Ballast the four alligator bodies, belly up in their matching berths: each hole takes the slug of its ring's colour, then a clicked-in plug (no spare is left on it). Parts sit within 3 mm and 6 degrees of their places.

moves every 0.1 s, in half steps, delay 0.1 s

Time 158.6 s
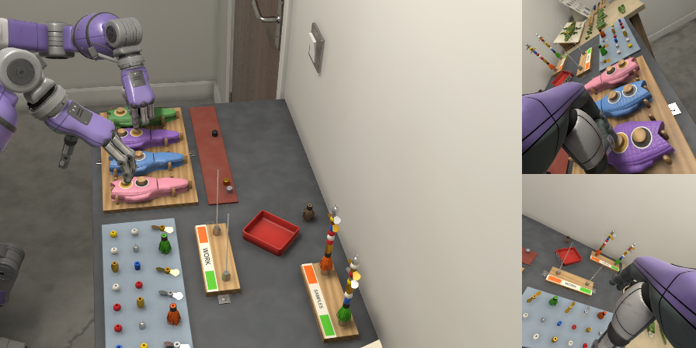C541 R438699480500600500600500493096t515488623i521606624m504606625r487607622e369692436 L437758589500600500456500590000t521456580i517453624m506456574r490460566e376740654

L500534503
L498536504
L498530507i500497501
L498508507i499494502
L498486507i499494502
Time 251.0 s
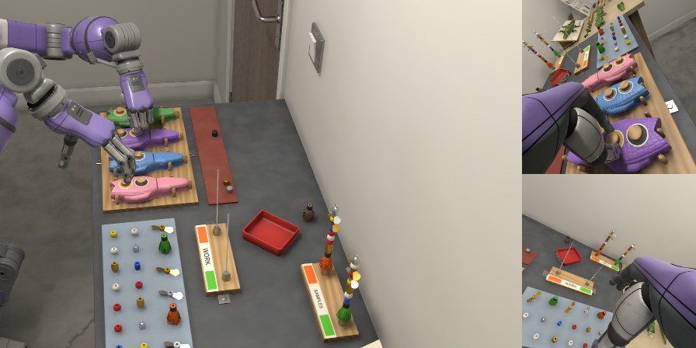C541 R438699480500600500600500493096t515488623i521606624m504606625r487607622e369692436 L436761589500600500455500589007t515470624i516439625m507456572r490460564e375740654

Lm500500497
Lm500500497r500499498
L501498502r500499498
L501496502m500500498
L500486500i500504499
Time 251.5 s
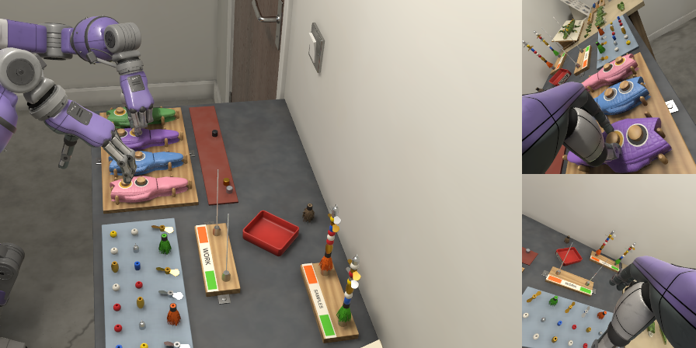C541 R438699480500600500600500493096t515488623i521606624m504606625r487607622e369692436 L436761589500600500455500589007t515469624i515438625m507456568r490459560e375740654

L500472500i501505499
L500472500t500496499
Lt500498500
L500496500t500498500r500500499
Lt500503501i499497501m499500508r500501506
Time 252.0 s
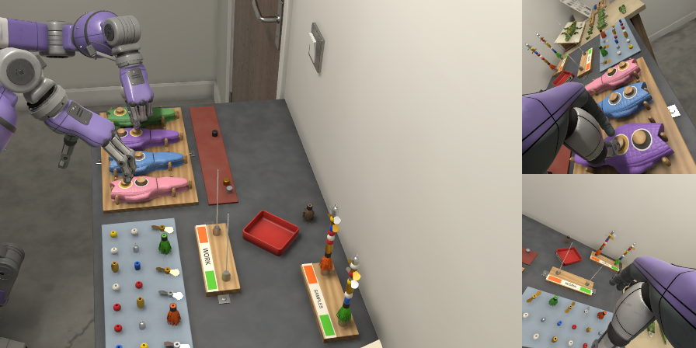C541 R438699480500600500600500493096t515488623i521606624m504606625r487607622e369692436 L436756589500600500455500589000t515465623i516443624m507456567r490459560e376739654

Li499496501m499500507r500501506
L504502476t500509501i499491501m500500505r500501506
L513504436i499492500m500500502
L520504403t500506500
L523504393
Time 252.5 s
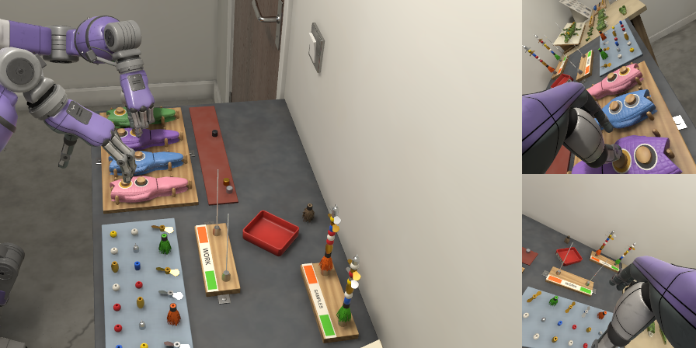C541 R438699480500600500600500493096t515488623i521606624m504606625r487607622e369692436 L438757581500600500455500589012t515473624i515434625m506457574r490460566e380740650

L518508412500502500500t500501500
L507516451
L502520483
L500518497
L500514500
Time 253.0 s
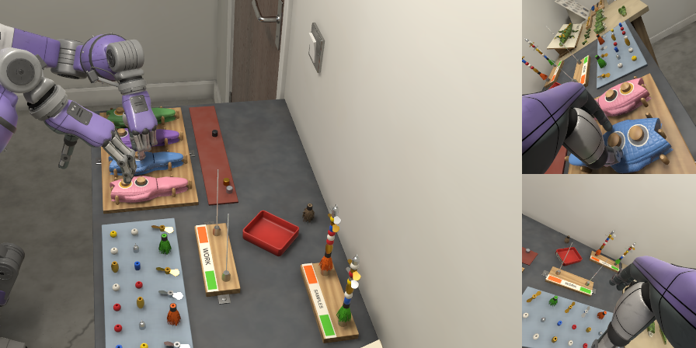C541 R438699480500600500600500493096t515488623i521606624m504606625r487607622e369692436 L441760566499600500456499590015t515474624i515433625m506457574r490460566e388743638

hold
hold
hold
hold
L500498500499498498500
hold
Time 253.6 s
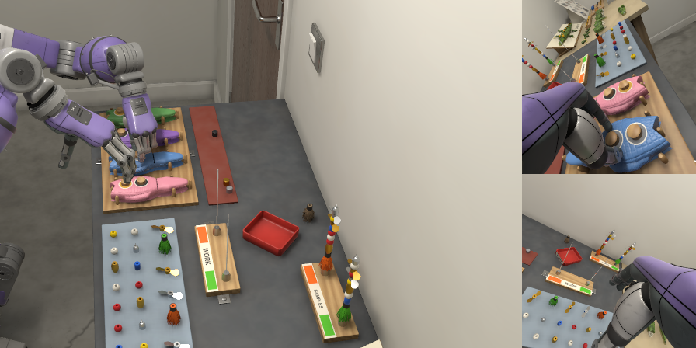C541 R438699480500600500600500493096t515488623i521606624m504606625r487607622e369692436 L441761566499600500456500590015t515474624i515433625m506457574r490460566e388744638

hold
hold
Lt500495500i500504500
hold
Li500504500
Lt500501500i499500500
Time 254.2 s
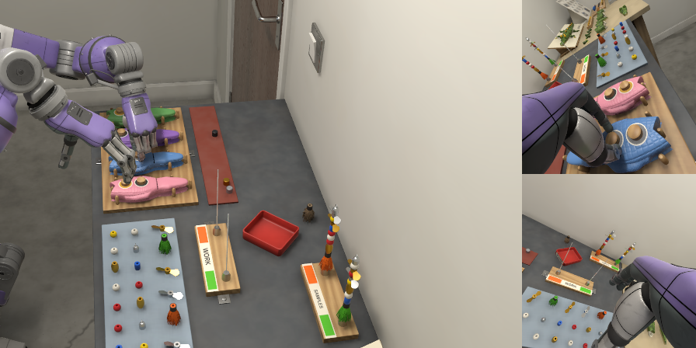C541 R438699480500600500600500493096t515488623i521606624m504606625r487607622e369692436 L441761566500600500455500589009t515470624i515436625m506457574r490460566e387744638

Lt500496499i500504499m500500498r500499498
Lt500495499i501505499m500500497r500500497
Lt500495499m500500497r500500497
Lt500495499m500500497r500500497
L500498500i500504499m500500497r500500497
L500496500m500500497r500500497
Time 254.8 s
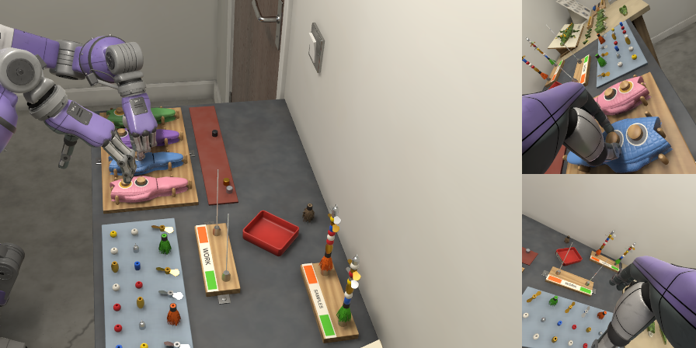C541 R438699480500600500600500493096t515488623i521606624m504606625r487607622e369692436 L441761566500600500455500589007t515469624i516438625m506457570r490460562e387744638

L500486500m500500497r500499498
L500472500
L500470500
hold
Lt500498500i500502500m500499499r500499499
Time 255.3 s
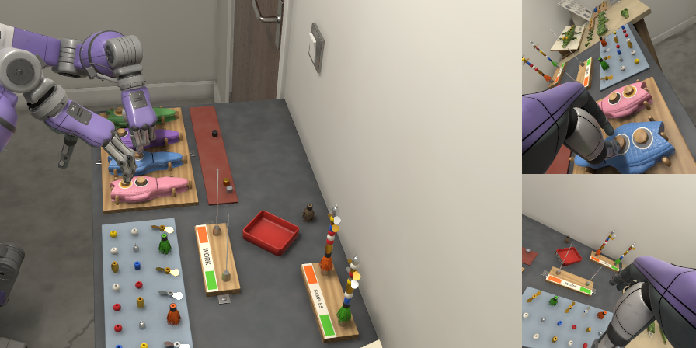C541 R438699480500600500600500493096t515488623i521606624m504606625r487607622e369692436 L441756566500600500455500589001t515465623i516441624m506457567r490459560e389743638

Lt500503501i500498501m500500507r500501506
L500500500t500501500i500499500
L500486500t500503501i500497501
L497460500500496500500t500515502i499485502
L481430505500488500500t500529501i499471501
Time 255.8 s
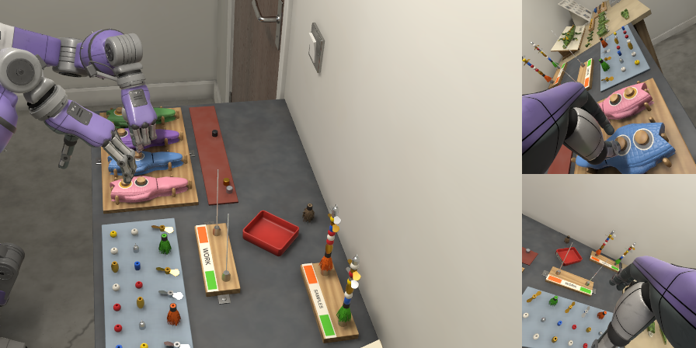C541 R438699480500600500600500493096t515488623i521606624m504606625r487607622e369692436 L441754566500600500455500589004t515467624i516439625m506457574r490460566e389742638

L454408513500478500500t500531500i499470500
L435400518501470502500
L424398519501466502500i500492499
L431414519501472502500e511436527
L446434515501480502500e506432533
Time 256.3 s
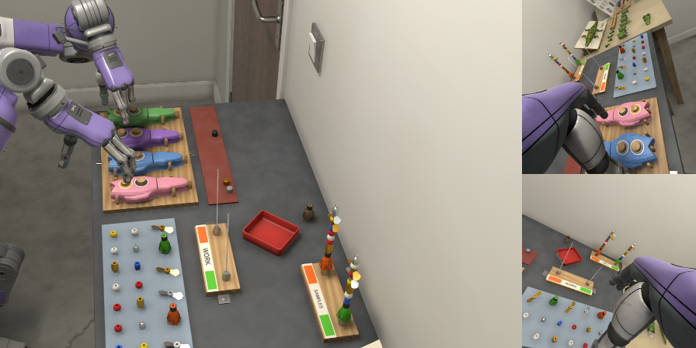C541 R438699480500600500600500493096t515488623i521606624m504606625r487607622e369692436 L427731570500600500436500577054t515501625i515406626m506457574r490460566e393733641

L465460510501488502500e503448523
L485484504e502478509
Le499494506
L500500500
hold
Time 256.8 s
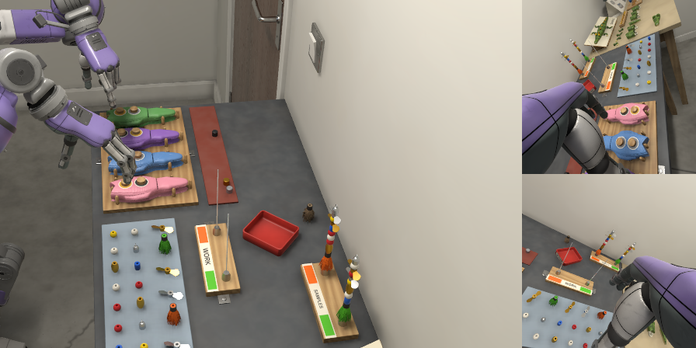C541 R438700479500600500600500493096t515488623i521606624m504606625r487607622e369692436 L421724571500600501431499572055t515501625i515406625m506457574r490460566e394723646

hold
hold
hold
hold
hold
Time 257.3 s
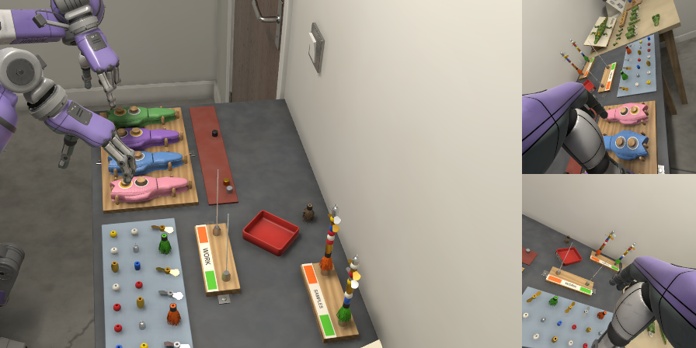C541 R438699480500600500600500493096t515488623i521606624m504606625r487607622e369692436 L421724572500600501431499572055t515501625i515406625m506457574r490460566e394722646

hold
hold
hold
hold
hold
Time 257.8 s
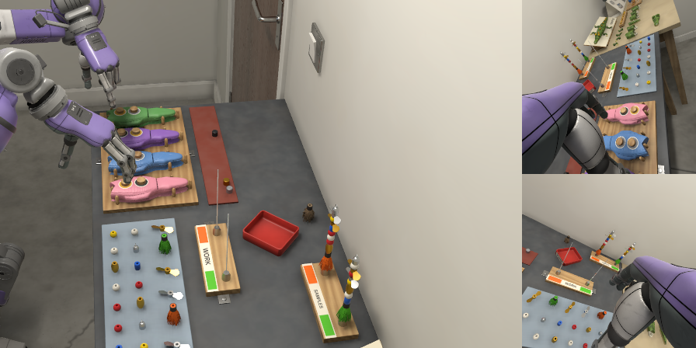C541 R438699480500600500600500493096t515488623i521606624m504606625r487607622e369692436 L421724572500600501431499572055t515501625i515406625m506457574r490460566e394722646

done
